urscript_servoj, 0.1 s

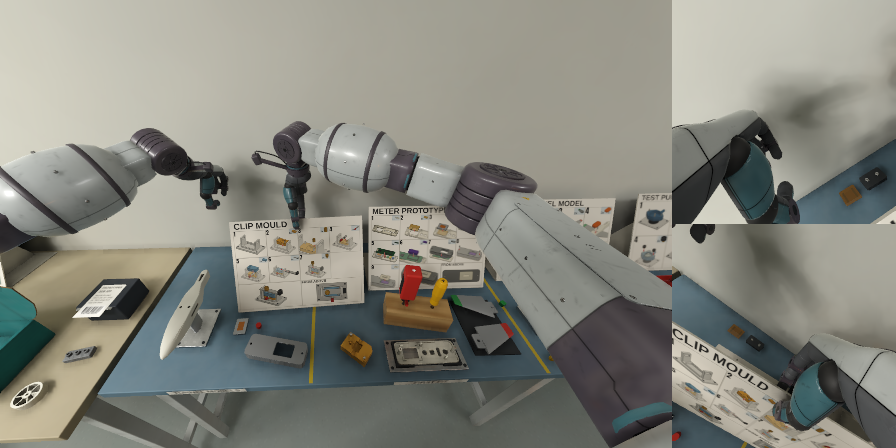R joints 95 15 -82 79 76 -91 60, 713 101 255, -47 -2 -88, 88 5 -47, 13, tips 22 41 154, 30 74 155, 6 75 155. L joints 87 59 -71 96 60 -63 37, 798 361 289, 8 0 -100, -100 4 -8, 23, tips 24 -28 134, 25 -88 135, 8 -54 93. Torso joints 553. Base. Camera 136 -3 686, 79 -3 -61, -4 -100 0
servoj([1.6635, 0.2565, -1.4321, 1.3775, 1.3262, -1.5880, 1.0508]) # right
rq_move(227) # right
set_thumb([0.022, 0.041, 0.154]) # right
set_index([0.030, 0.074, 0.155]) # right
set_middle([0.006, 0.075, 0.155]) # right
servoj([1.5111, 1.0371, -1.2455, 1.6679, 1.0425, -1.0929, 0.6436]) # left
rq_move(205) # left
set_thumb([0.024, -0.028, 0.134]) # left
set_index([0.025, -0.088, 0.135]) # left
set_middle([0.008, -0.054, 0.093]) # left
set_torso([0.553])
set_base([0.000, 0.000, 0.0000])

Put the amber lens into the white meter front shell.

rq_move(246) # right
set_thumb([0.021, 0.046, 0.154]) # right
set_index([0.030, 0.069, 0.155]) # right
set_middle([0.006, 0.070, 0.155]) # right
rq_move(204) # left
set_base([0.000, 0.000, -0.0001])
